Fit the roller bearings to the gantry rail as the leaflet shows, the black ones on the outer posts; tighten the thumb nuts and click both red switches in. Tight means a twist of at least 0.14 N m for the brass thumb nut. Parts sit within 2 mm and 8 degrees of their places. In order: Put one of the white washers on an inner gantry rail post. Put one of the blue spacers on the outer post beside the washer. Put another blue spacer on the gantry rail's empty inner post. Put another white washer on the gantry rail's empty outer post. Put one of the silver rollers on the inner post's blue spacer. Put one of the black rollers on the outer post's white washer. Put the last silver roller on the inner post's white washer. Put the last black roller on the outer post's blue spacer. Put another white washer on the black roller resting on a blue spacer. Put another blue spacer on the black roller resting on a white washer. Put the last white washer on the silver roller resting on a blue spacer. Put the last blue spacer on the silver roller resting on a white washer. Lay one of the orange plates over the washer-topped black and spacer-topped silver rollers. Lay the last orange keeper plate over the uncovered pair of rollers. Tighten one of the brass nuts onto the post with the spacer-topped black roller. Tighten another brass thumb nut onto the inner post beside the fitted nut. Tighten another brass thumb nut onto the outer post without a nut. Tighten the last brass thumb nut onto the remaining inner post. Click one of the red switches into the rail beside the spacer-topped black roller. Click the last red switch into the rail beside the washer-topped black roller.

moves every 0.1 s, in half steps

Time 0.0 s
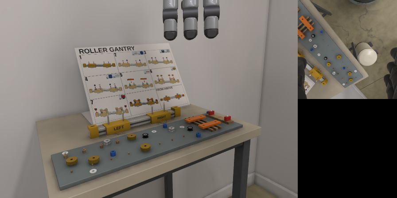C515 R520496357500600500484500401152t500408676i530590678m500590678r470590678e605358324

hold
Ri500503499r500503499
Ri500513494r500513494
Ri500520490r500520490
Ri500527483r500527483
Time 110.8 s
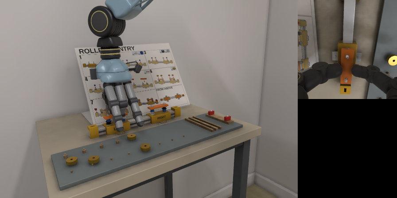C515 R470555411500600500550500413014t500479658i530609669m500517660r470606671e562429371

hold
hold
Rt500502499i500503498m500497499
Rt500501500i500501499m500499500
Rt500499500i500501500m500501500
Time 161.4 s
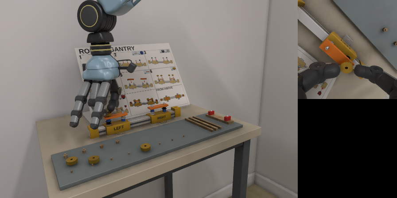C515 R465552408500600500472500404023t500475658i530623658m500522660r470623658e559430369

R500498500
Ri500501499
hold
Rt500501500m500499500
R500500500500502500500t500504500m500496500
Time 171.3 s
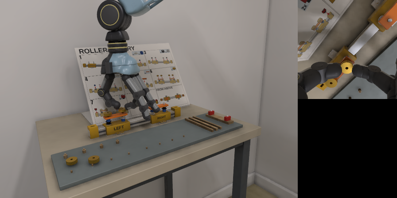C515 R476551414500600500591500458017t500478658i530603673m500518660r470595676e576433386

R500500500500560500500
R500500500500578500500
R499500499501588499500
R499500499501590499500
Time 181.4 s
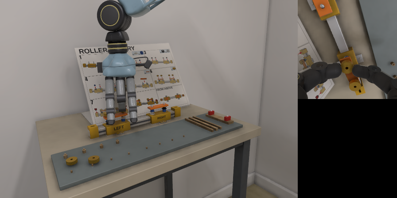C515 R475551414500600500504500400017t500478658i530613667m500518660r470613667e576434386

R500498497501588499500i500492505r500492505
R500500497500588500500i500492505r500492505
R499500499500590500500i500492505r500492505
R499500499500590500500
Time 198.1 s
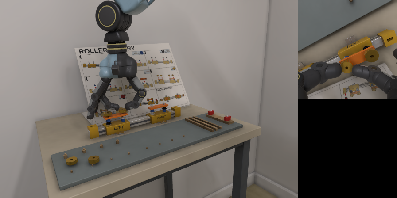C515 R475551414500600500400500499017t500478658i530595676m500518660r470598675e567426375

R500500497500452500500t500499500m500501500r500501500e514510517
R500500497500422500500r500501500
R501500499500408500500t500499500
R501500499500406500500t500498500i500504498m500502500r500503498
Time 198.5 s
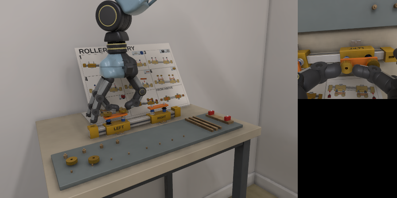C515 R475551414500600500412500452018t500477658i530595676m500519660r470599675e570428378

R501500499500408500500i500510495m500503500r500508495
R501498501500410500500i500515492r500513492
R501498501499410501500i500516490r500516490e519520526
R500500500499410501500i500516489r500515489
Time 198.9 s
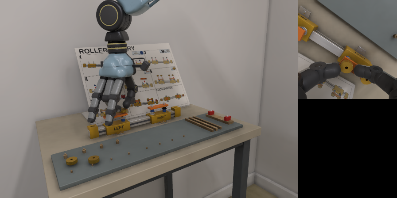C515 R475551414500600500461500408022t500476658i530609669m500522660r470612667e574431383

R501502501500410500500i500513490r500511491
R500500500500410500500i500510493r500505496e515520519
R501500501500412500500i500506495r500509492e519530526
R503502503500412500500r500508493e524540532
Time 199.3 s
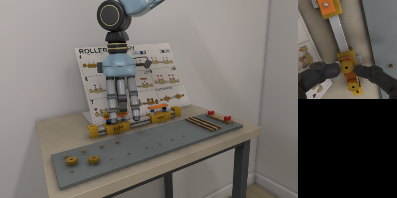C515 R476551414500600500527500404023t500476658i530623658m500522660r470621661e577436388

R501502501500408500500r500505496e533564543
R499502499499404501500e540582548
R499502501499406501500e538594544
R499500501500410500500e533600535
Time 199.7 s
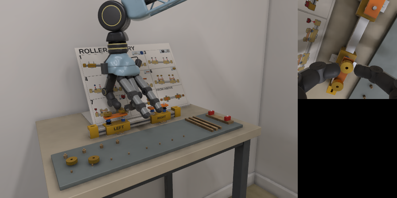C515 R476551415500600499582500443023t500476658i530624657m500522660r470625657e585451397

R500500500500434500500e518576522
R500502500500470500500
hold
R499500499
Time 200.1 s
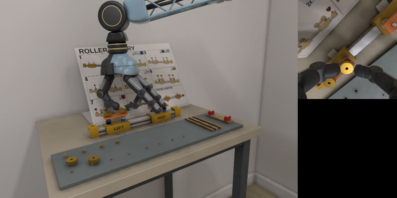C515 R476551415500600500595499470023t500476658i530624657m500522660r470625657e587461400

Rt500501500m500499500
R500500500500502500500t500504500m500496500
R500500497500504500500t500505500m500495500
R500500497500512500500t500505500m500495500
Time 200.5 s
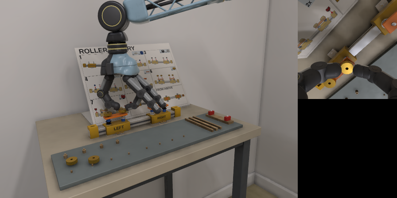C515 R476551415500600500595499468017t500478658i530624657m500519660r470625657e587461399

R500498500500520500500t500500499m500499499
R501500499500542500500t500501498i500499501m500496498r500498502e496476496
R500500497500568500500t500502497i500493505m500495497r500494505e481438482
R500500497500586500500t500503498i500493506m500494497r500493506e470410468
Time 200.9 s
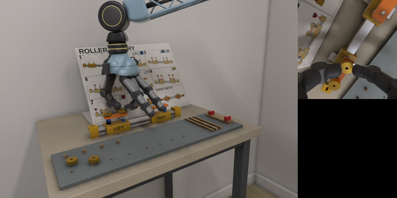C515 R476551415500600499581500441017t500478658i530622659m500518660r470623659e585455398

R499498499501590499500t500505498i500492506m500493497r500493506e460404455
R500498500501590499500i500492506r500492506e458412449
R500498500501590499500i500492506m500492497r500492506
R500498500500588500500i500492505r500492506
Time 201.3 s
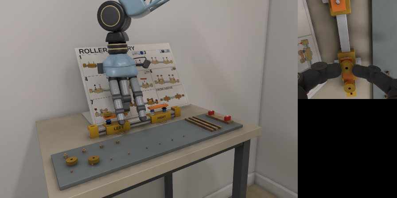C515 R476551414500600500527500404017t500478658i530612667m500518660r470613666e578438389

R500498500500586500500t500506497i500492505r500492505
R499498499500586500500i500492505r500494504
R499498499501588499500i500492505
R499498499501590499500i500492504r500497502
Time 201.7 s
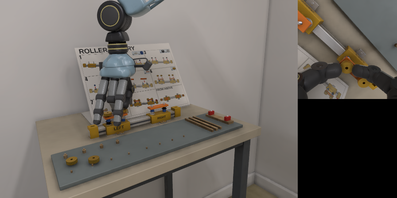C515 R475551414499600500471500404017t500478658i530604672m500518660r470606671e575433385

R499500499500590500500
R499500499500590500500m500492496r500499500e488486484
R499500499500590500500i500497501
R499500499500590500500r500499500
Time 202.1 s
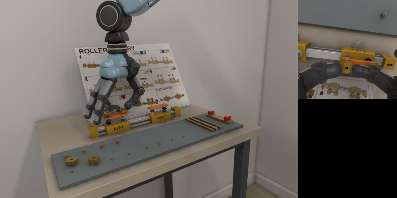C515 R475551414500600500414500450017t500478658i530596676m500518660r470603673e572429381

R499500499501590499500r500496502
R499500499501578499500
R499500499500542500500r500495502
R499500499500512500500
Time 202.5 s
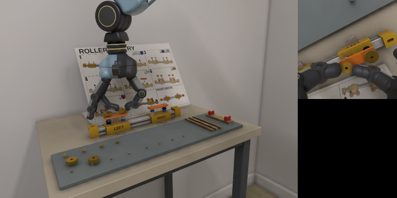C515 R475551414500600500400500499017t500478658i530595676m500518660r470600674e568427377

R499500499500500500500r500497501
Rr500497501
R500500497500496500500t500503498m500495498r500499501
R500500497500492500500t500501500m500499500r500501500
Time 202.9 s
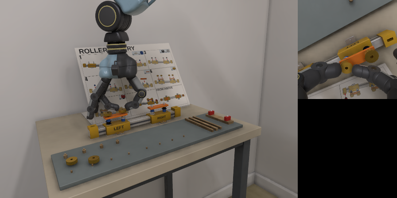C515 R475552414500600500400500499017t500478658i530595676m500518660r470596676e568427376

R500500497500476500500t500499500m500501500
R501500499500444500500e516512520
R501500499500416500500t500498500m500502500
R501500501500408500500m500502500
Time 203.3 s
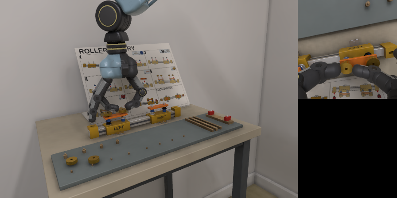C515 R475551414500600500407500464019t500477659i530595676m500519660r470597676e571429380

R500498500500410500500i500513494m500503500r500512493
R501498501500410500500i500520489r500517490
R501500501499410501500i500519488r500519488
R503502500499412501500i500514490r500515489e519524526
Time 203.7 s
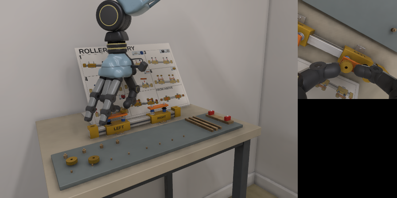C515 R475551414500600500450500414022t500476659i530612667m500522660r470613666e574432384

R501500501500412500500t500500499i500511491r500511492
R501500501500410500500i500508494r500507494e516526523
R500500500500412500500i500505496e518530525
R501500501500414500500
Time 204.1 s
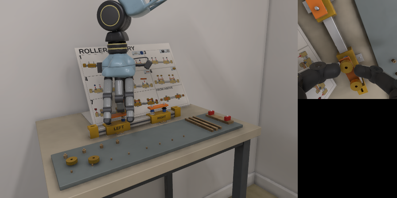C515 R475551414500600500513500401022t500476658i530624657m500522660r470624658e578437389

R501500501500414500500
R500500500500414500500i500502498e518534522
R500502500500416500500e530560535
R500502503499414501500e536580541
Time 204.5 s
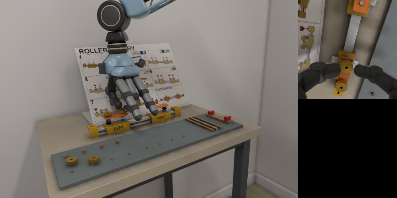C515 R476551414500600500564500423022t500476658i530623659m500522660r470624657e582445394

R499502501499412501500e533594538
R500502500500428500500e525582526
R500502500500464500500
R500500500
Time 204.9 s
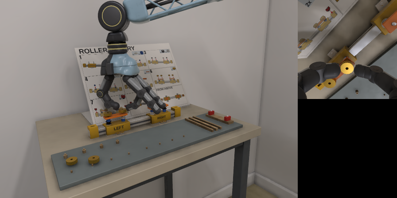C515 R476551415500600500595500469022t500476658i530623659m500522660r470624657e587460399

R500498497500500500500
hold
hold
R500500500500502500500t500503500i500502498m500496499
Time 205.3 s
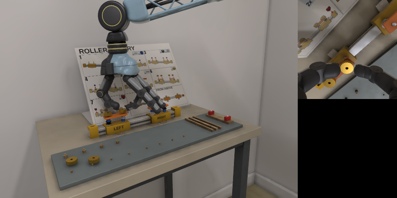C515 R476551415500600500595500470022t500476658i530623659m500522660r470624657e587460399

R500500500500506500500t500505500m500495499
R500500500500516500500m500495500
R500500497500528500500t500501500m500495500
R500502497500552500500t500500499m500497498e490462490
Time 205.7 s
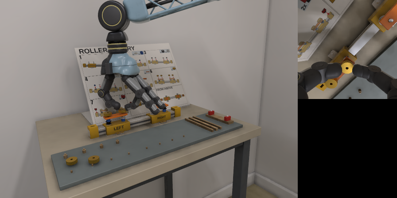C515 R476551415500600499591500459017t500478658i530622660m500519661r470624657e587459399

R500502497501576499500t500502498i500499500m500495497r500495504e478424474
R499500499501590499500t500505497i500495504m500493496r500493506e464404459
R499498499500592500500i500493506r500492506e458404449
R500496500500590500500i500494504r500492506e463422452
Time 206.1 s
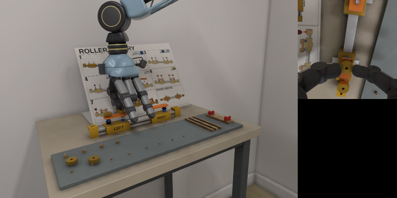C515 R476552414500600499551500414017t500478658i530614666m500518660r470618662e580441392

R500496500501588499500i500495503r500492506
R500496500501588499500i500495503r500492505
R499498499500588500500i500492505m500492497r500492505
R499498499500590500500i500492505r500492505
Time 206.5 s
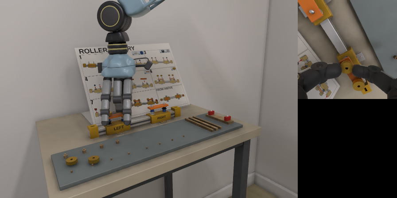C515 R475552414500600500488500401017t500478658i530607670m500518660r470608669e576434386

R499498499501590499500r500492505
R499498499501590499500t500506497i500496502m500492496r500492504
R499498499500590500500r500493504e486486483
R499498499500590500500i500498501r500494503
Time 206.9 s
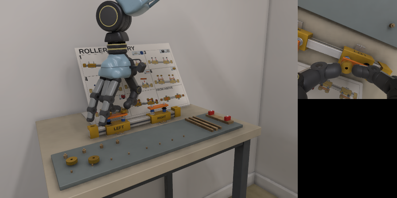C515 R475552414500600500429500430017t500478658i530600674m500518660r470598675e572430381

R499498499500590500500i500497501
R499498499501590499500
R500500500500588500500
R500498500500560500500i500497501
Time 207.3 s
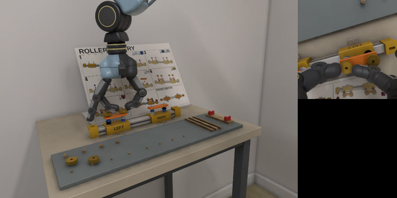C515 R475552414500600500402500480017t500478658i530597675m500518660r470595676e568427376

R500498500500526500500
hold
hold
R499498499500492500500t500505498m500493497
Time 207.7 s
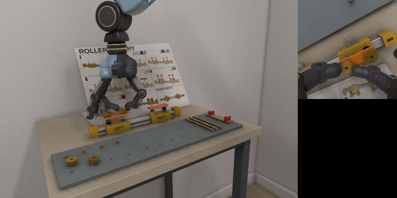C515 R475552414500600500400500500017t500478658i530595676m500518660r470595676e567426375

R500498497500482500500t500502499m500497499e505504509
R500500497500454500500t500499500m500501500
R501500499500424500500
R501500501500410500500t500499500m500502500
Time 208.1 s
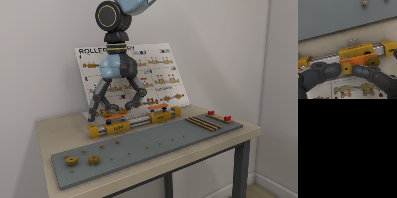C515 R475551414500600500405500468018t500477658i530595676m500518660r470595676e569428378

R501500501500408500500t500499500m500502500
R501500499500410500500t500498500i500510495m500503500r500510495e520518525
R503500500500412500500t500499500i500519489r500517491
R501500501499412501500i500520488r500519489
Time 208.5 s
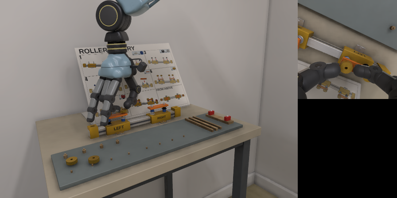C515 R475551414500600500445500416022t500476658i530604671m500521660r470604672e573431383

R501500501499410501500i500517488r500515490
R501500501500410500500i500511492r500510492
R501500501500412500500i500508494r500506495e515520519
R500500500500414500500r500505496e520532528
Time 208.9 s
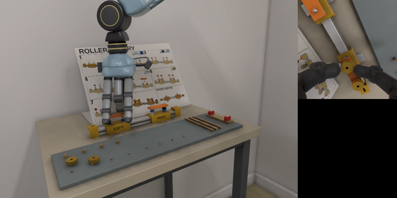C515 R476551414500600500508500400023t500475658i530623659m500522660r470618663e576435387

R501500501500414500500
R501500501499414501500r500505496e518528522
R499500499499414501500r500503497e526546531
R500502500500414500500i500500499e534576542
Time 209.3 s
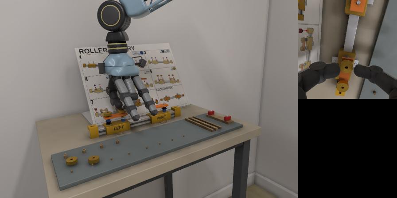C515 R476551414500600499566499425023t500475658i530624657m500522660r470623659e581442392

R500504503500414500500r500503497e535592541
R499502501499422501500i500501499e530588532
R500500500500452500500
R500500500501484501500e507520507
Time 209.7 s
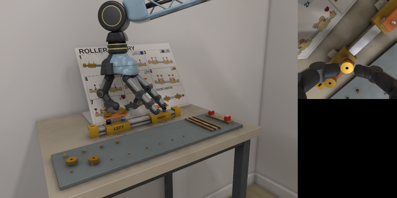C515 R476551415501600499595499469023t500475658i530625656m500522660r470622659e586458399

hold
hold
R500500500500502500500t500503500m500498500r500502498
R500500497500506500500t500506500m500495500
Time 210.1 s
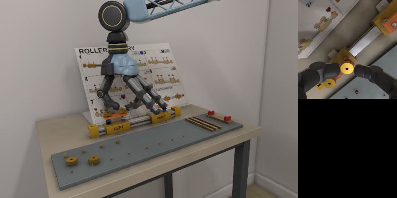C515 R476551415500600500595500469022t500476658i530625657m500521660r470622659e587459399

R500500497500514500500m500495500
R500500500500528500500t500504500m500495500
R501500499500554500500t500500499m500498499e486458488
R500502497500578500500t500502498i500496503m500495497r500501499e474422472
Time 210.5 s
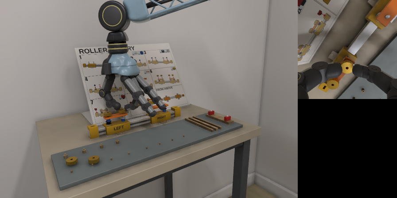C515 R476551415500600500586500449017t500478659i530625657m500519661r470621660e586455398

R500502497501588499500t500504496i500493506m500492495r500497503e462404456
R500500497500590497500i500493506r500493506e454408445
R500498500499590499500i500492506r500492506e455424446
R500496500500590500500i500492506r500492506
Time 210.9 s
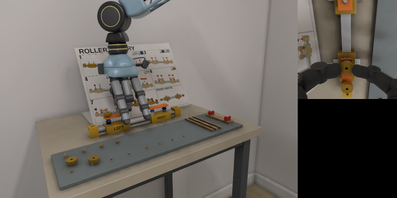C515 R476552414500600499536499407017t500478658i530617664m500518660r470615665e577437388

R500496500501588499500t500505498i500492506r500494504
R500498500501588499500i500492505r500494504
R499498499501590499500i500492505e486484483
R499498499500590500500i500492505r500495503
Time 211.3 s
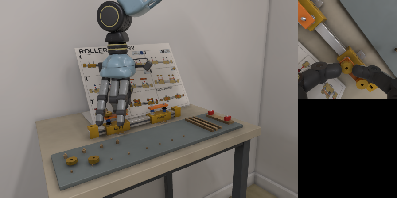C515 R475552414500600500471500404017t500478658i530606670m500518660r470608670e574432383

R499498499500590500500i500492504
R499498499500590500500
R499498499500590500500i500496502r500497501
R499498499500590500500i500495502r500497501
